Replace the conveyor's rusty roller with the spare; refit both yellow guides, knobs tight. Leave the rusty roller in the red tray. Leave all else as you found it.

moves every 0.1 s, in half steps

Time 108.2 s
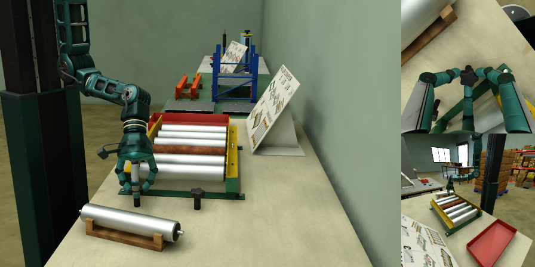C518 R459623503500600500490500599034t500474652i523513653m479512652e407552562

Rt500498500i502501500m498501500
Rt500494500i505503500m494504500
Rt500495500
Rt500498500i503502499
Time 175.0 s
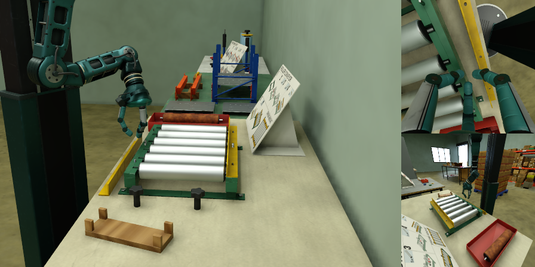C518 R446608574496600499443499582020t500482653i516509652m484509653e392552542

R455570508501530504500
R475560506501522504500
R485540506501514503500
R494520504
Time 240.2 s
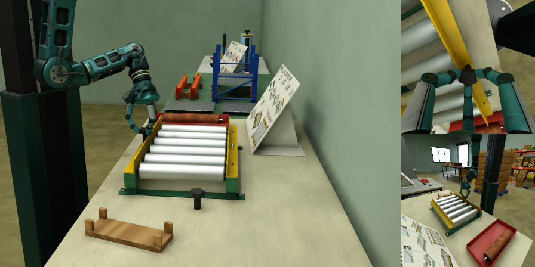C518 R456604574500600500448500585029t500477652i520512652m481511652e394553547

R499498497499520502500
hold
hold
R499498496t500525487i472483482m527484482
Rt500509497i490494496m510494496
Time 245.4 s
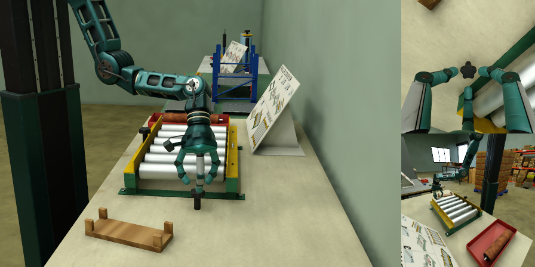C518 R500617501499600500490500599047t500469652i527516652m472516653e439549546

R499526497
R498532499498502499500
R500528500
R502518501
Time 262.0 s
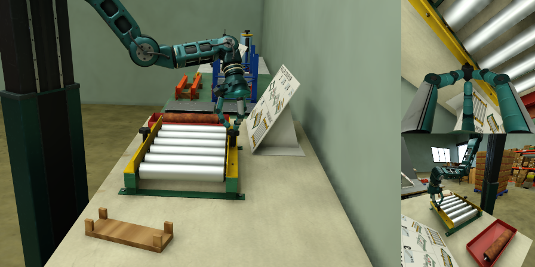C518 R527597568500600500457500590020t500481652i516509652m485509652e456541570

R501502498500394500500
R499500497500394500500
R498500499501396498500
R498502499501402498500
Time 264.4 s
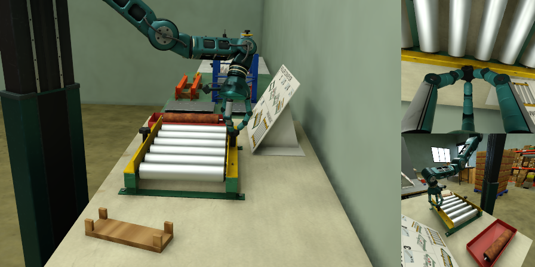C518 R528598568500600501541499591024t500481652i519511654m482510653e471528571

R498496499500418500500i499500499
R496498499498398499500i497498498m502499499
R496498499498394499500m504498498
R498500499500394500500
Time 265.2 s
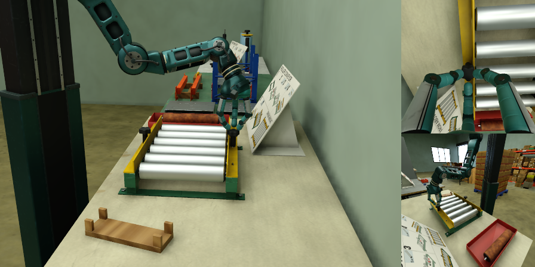C518 R528598568499600500414499552023t500481653i517510653m483510653e448546566

R498502499501402498500
R499512497501438498500
R501520498500484500500
R500518500499540502500
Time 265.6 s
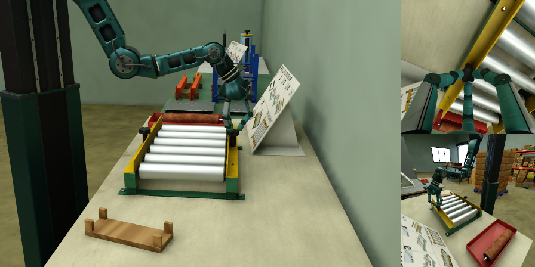C518 R527599568500600500400500509023t500481653i516510652m482510653e445548563

R499514502499582502500
R499512502500604500500m502499500
R499512502500608500500
R501512503500610500500
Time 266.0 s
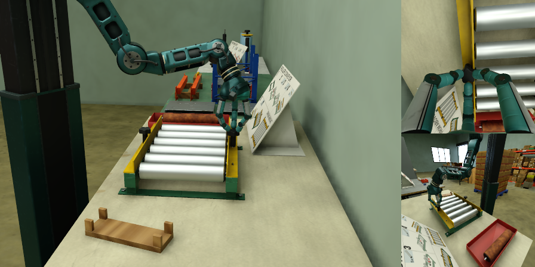C518 R527599568500600500427500568023t500481653i516509651m482510653e450545567

R501512503500610500500i501501502m502499499
R502512501499610502500
R502512501497608501500m502499499
R502512501497608501500i501501503
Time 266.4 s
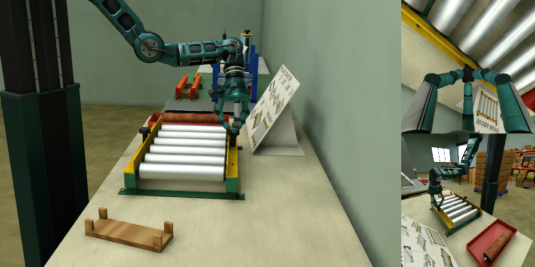C518 R527599568500600501496499600022t500481653i516509651m483510653e463536571

R502510501497602501500
R501500498497566501500i502501503m502499499
R501492496497520501500
R501492496498464499500i503502502
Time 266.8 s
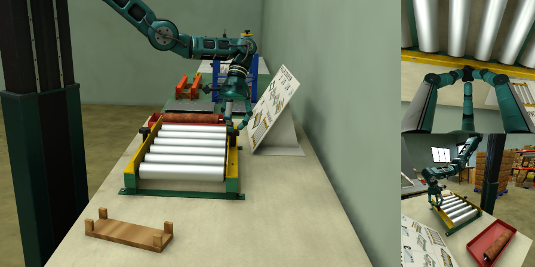C518 R528598568500600501541499591022t500480653i516509653m484509652e471528571

R498494499498418499500
R496498499498398499500i500500499m499500501
R496498499500394500500
R498500499500394500500
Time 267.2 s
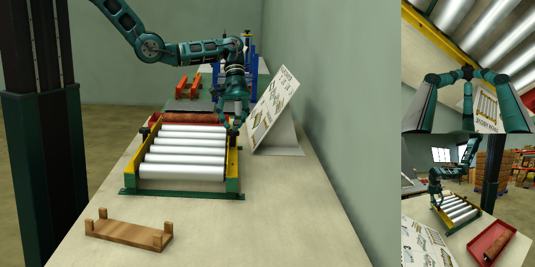C518 R527598568499600501476499597022t500481653i517510653m484509653e459539570

R501502498501394498500
R501502498501394498500
R498500499500394500500
R496500499500394500500
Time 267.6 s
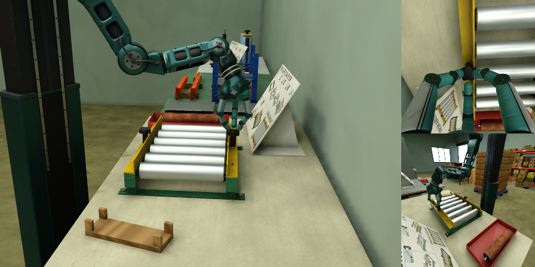C518 R528598568499600500414499552023t500481653i517510653m483510653e448546566

R499502497501402498500
R501510498501438498500
R503518499501484498500
R500518500500540500500
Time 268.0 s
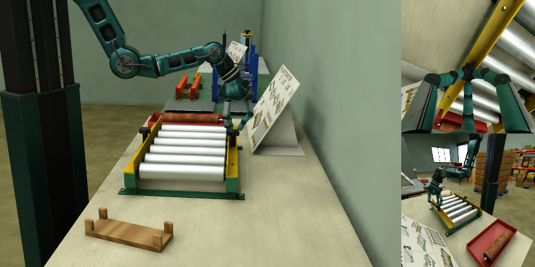C518 R528599568500600500400500509023t500481653i517510653m484509652e445548563

R498514499499582502500i499500499
R501514498499604502500
R501512496499610502500
R501512496497610501500m497501502
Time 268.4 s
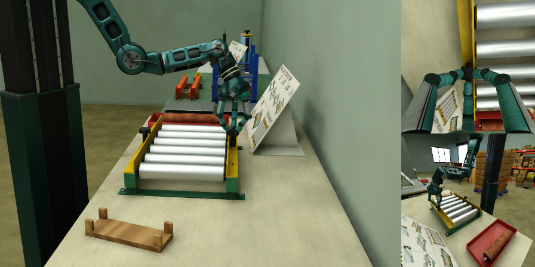C518 R527599569501600502427499568021t500480653i517510652m485509651e450545567

R499512497497610503500
R499512497497610503500m497502502
R499512497497610503500
R499512497499608504500m496502502
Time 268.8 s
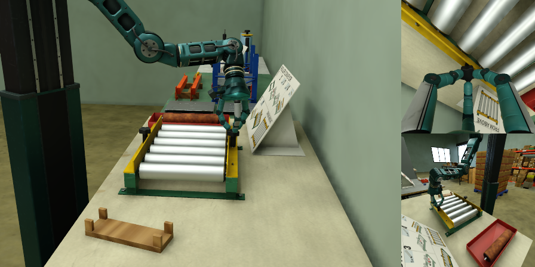C518 R528599569501600501497499600021t500480652i517510652m485509651e463536571

R497510497499602504500m496502503
R497500497499566504500m495503503
R497492497499518504500
R499492497497462501500
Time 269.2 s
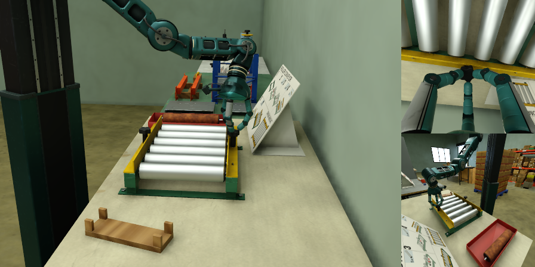C518 R528599568501600501541499591023t500481653i517510652m482510653e471529571

R498494499497420501500
R496496499500400500500m502499499
R496498499500394500500
R496500499500392500500
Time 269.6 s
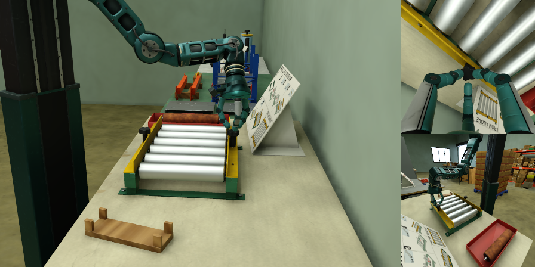C518 R527598568500600501476499597023t500481653i517510652m482511653e459539570

R500502500500394500500
R501502498500396500500
R499500497501394498500
R499500497501394498500
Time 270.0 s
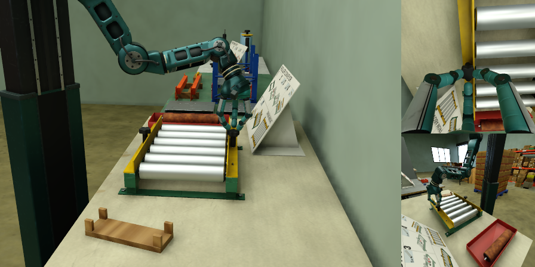C518 R528598568499600500414499552023t500481653i517510652m482510653e448546566

R498502499501402498500
R501512498501438498500
R501520498501482498500
R498516499500538500500
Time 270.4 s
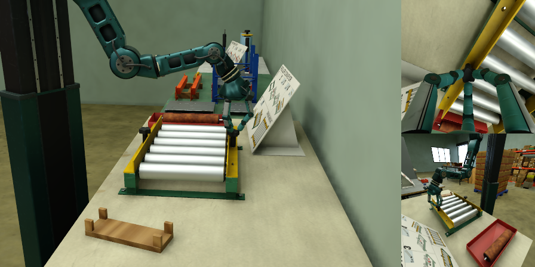C518 R528599568500600500400500508023t500481653i516509652m482510653e444548563

R497512501499584502500m501499499
R499512502501604503500i501501502
R499512502499608502500
R499512502499610502500
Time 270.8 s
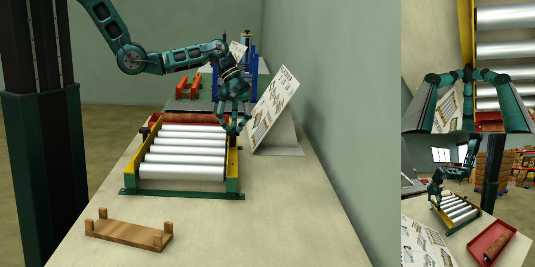C518 R527599568500600501420500561022t500481653i515509651m482510653e450545567

R499512502498610499500i502501503m502499500
R502512501498610499500i503502503
R502512501499610502500
R502512501499608502500i504502503
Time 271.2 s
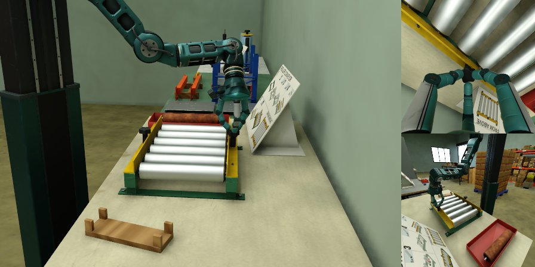C518 R527599568500600501497499600022t500481653i515509651m482510653e463536571

R502512501497602501500m502499499
R501512498497566501500i504503504m503499499
R501510498497526501500i505503504
hold
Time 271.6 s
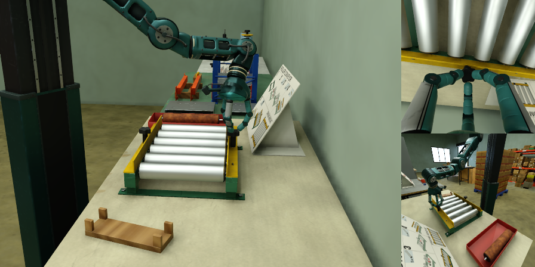C518 R527599568500600501543499590021t500481653i515509652m483510653e472527572

Ri506503504
hold
R501502498i507504504
R501492498498494499500
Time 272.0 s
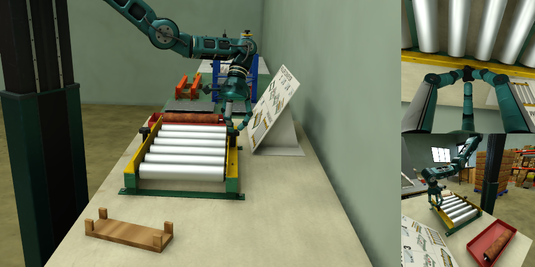C518 R528599568500600501543499590022t500481653i516509653m484509653e472527571

R500492500498458499500i507504503
R498496499498420499500i503502501m500500499
R496498499498400499500i497498498m499501500
R496498499500394500500
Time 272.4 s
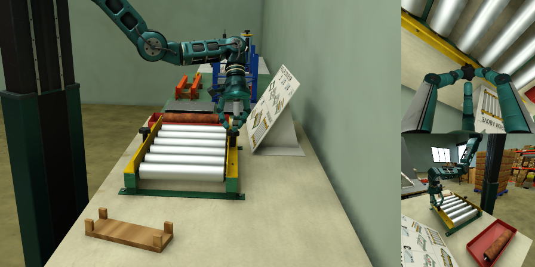C518 R528598568500600500486500599024t500481653i520511654m484509652e463536571

R496500499500394500500i496498498
R499502497500394500500
R501502498501394498500i499499499
R500500500501394498500
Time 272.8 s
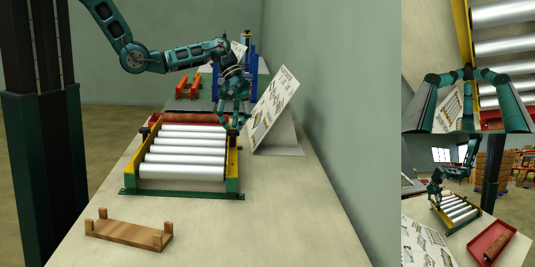C518 R528598568499600500426499567022t500481653i517510653m484509652e450545567

R498500499501394498500
R499502497501402498500
R501512498501438498500
R501520498500484500500
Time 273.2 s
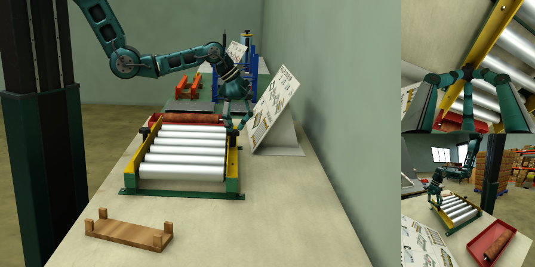C518 R528599568500600500400500508022t500481653i516509652m484509652e445548563

R498518499499540502500
R497514501499582502500
R497514501499604502500
R500514500500610500500m499501502
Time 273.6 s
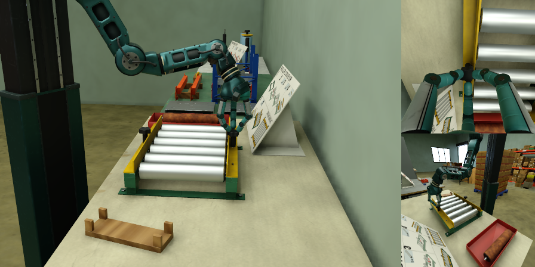C518 R527599568500600500421500561021t500481653i516509651m484509651e448546566

R500512500500610500500i502501502
R500512500499608502500
R500514500499610504500
R500514500497610503500m498501502
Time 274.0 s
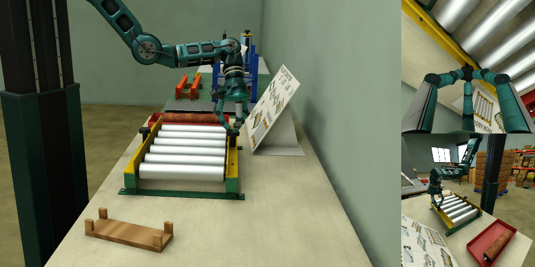C518 R528599568501600501487499599020t500481653i516509652m485509652e459539570

R500514500497608501500i503502502
R498512499497602501500m497502502
R498502499499566504500
R498494499499520504500m496502502
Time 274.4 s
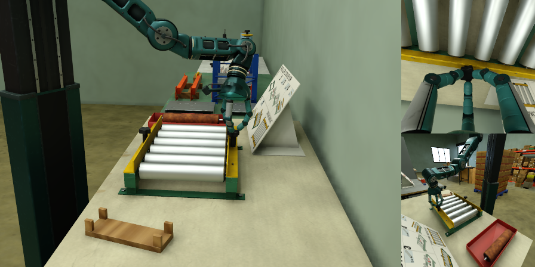C518 R528599568500600501542499591022t500481653i517510653m484509652e471528571

R499492497499462502500i503502502m496502502
R498494499498418499500i499500500
R496496499498398499500m500500499
R496498499498394499500i498499499m502499499
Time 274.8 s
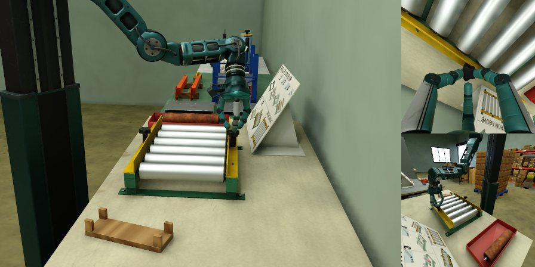C518 R528598568500600500485500599024t500481653i518510653m482511653e462536571

R498500499500394500500m502499499
R498502499500394500500
R499502497500394500500
R499500497500396500500
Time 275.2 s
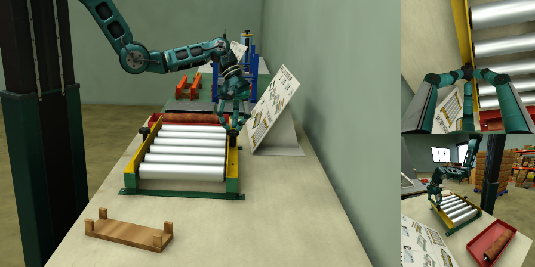C518 R527598568499600500420499560023t500481653i517510653m483510653e450545567

R499500497501396498500
R499502497501402498500
R501510498501438498500
R503518499500482500500
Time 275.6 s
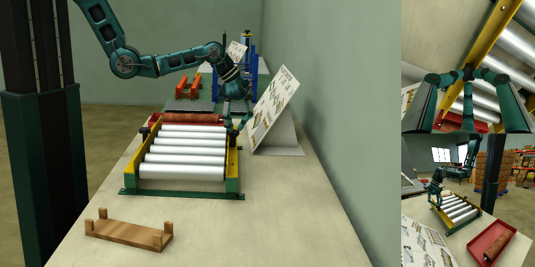C518 R528599568500600500400500508023t500481653i517510652m483510653e445548563

R500518500500538500500
R497514501502582501500
R499514502501604503500
R501514503499610502500m502499499
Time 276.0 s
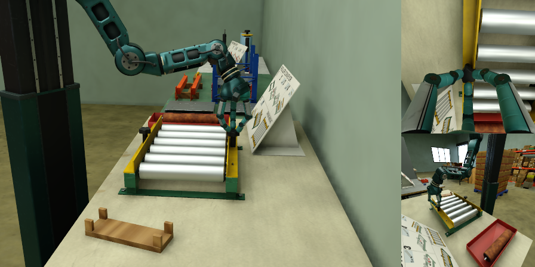C518 R527599568500600501421499561022t500481653i516509651m482510653e448546566

R501512503498610499500i502501502
R501512503498608499500
R502512501499610502500i502501502
R502512501499610502500m502499499
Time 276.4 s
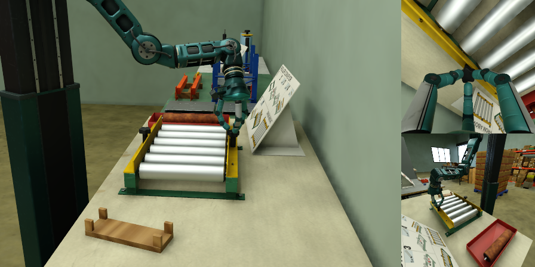C518 R527599568500600501487499599022t500481653i516509651m482510653e459539570

R502512501497610501500
R503510499497602501500i503502503m502499499
R501500498497564501500m503499499
R501492498498518499500
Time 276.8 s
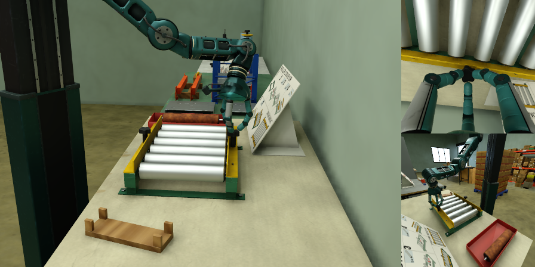C518 R528599568500600501542499591022t500481653i516509653m483510652e472528571

R501492498498464499500
R498494499498420499500m501500500
R496496499500398500500i499500499m499501500
R496498499500394500500m499501501
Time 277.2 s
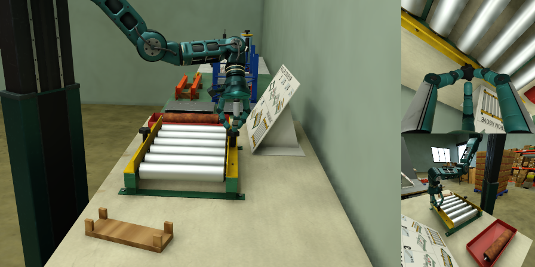C518 R528598568500600501485499599022t500481653i518510654m484509652e462536571

R498500499498394499500i498499499
R500502500498394499500
R501502498500394500500
R499500497500396500500
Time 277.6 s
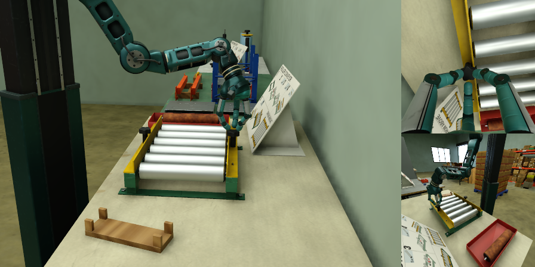C518 R528598568499600500420499560022t500481653i517510653m483510653e450545567

R497500497501394498500
R498502499503400499500
R501512498501438498500
R503520499501484498500
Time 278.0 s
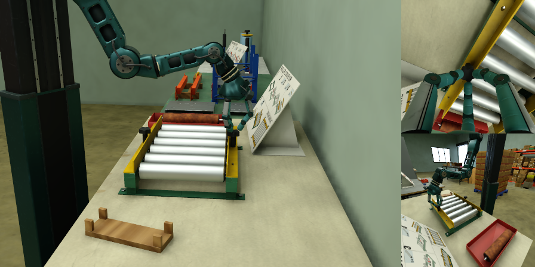C518 R528599568501600500400501508022t500481653i517510653m484509652e444548563

R498518499501540503500
R498514499499584502500
R501514498499604502500i500500499m498501501
R501512498499608502500
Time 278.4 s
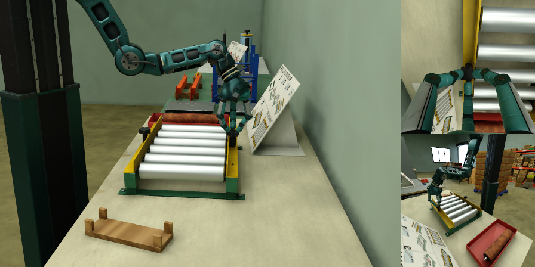C518 R527599568500600501420500561021t500481652i517510652m485509651e448546566

R501512498497610501500m497502502
R501512498497610503500
R499512497497608503500
R499512497499610504500
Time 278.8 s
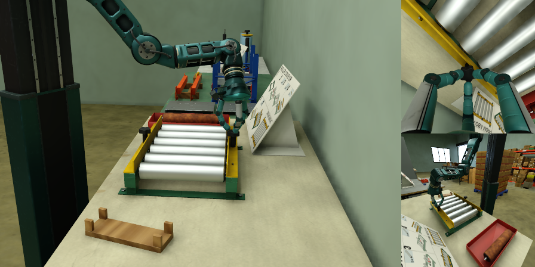C518 R528599568501600501486499599021t500481652i517510652m485509651e459539570

R499512497499610504500m496502503
R499512497499602504500
R497510497497566503500m495503503
hold
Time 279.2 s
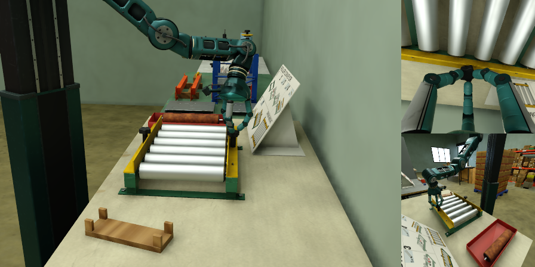C518 R528599568501600500543499590021t500480652i517510652m485509651e472527572

Rm494504504
R497510497499502502500
Rm493504504
R497500497
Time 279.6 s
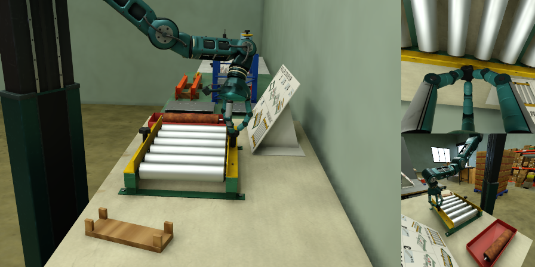C518 R528599568501600500543499590021t500480653i517510652m485509652e472527572

R496492499499494504500m492505504
R501492498499458502500
R500496500500418500500m497502501
R496498499500400500500m503498498
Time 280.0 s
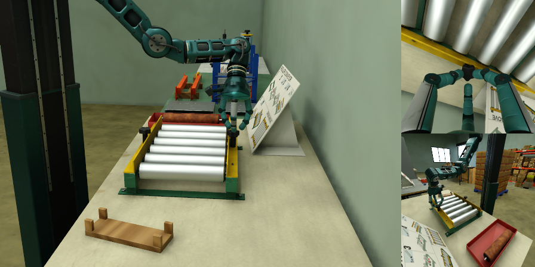C518 R528598568500600501505499600026t500481653i517510652m478513655e466533571

R494498498498396499500m505497498
R496500499498394499500m504497498
R498502499500394500500
R501502498500394500500
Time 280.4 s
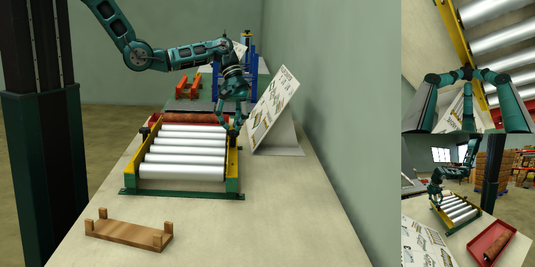C518 R527598568499600500433499574023t500481653i517510652m483510653e453543569

R501500498501394498500
R499500497501394498500
R499502497501402498500
R501510498501438498500
